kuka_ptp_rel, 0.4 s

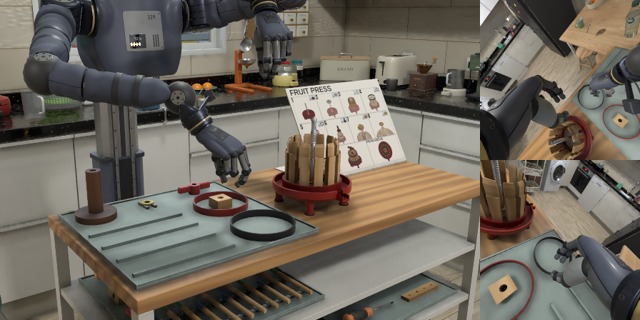R joints 65 29 -81 80 59 -45 32, 621 -53 118, -8 16 -98, 89 45 0, 24, tips 15 27 124, 24 66 125, 6 66 126, -10 40 67, -22 39 59. L joints 102 27 -93 89 77 -67 46, 615 51 359, -6 2 -100, -94 34 6, 26, tips 15 -26 124, 24 -67 125, 6 -67 125, -10 -40 66, -21 -39 59. Torso joints 881. Base. Camera 1585 -772 499, -76 59 -27, 61 79 0

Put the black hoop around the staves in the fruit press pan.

R: PTP_REL {A1 -2.10, A2 -3.08, A3 -2.46, A4 -6.74, A5 1.08, A6 5.10, A7 -3.72}
R: GRIP(23.6)
L: PTP_REL {A1 -0.08, A2 0.06, A3 0.00, A4 -0.09, A5 0.02, A6 0.08, A7 -0.14}
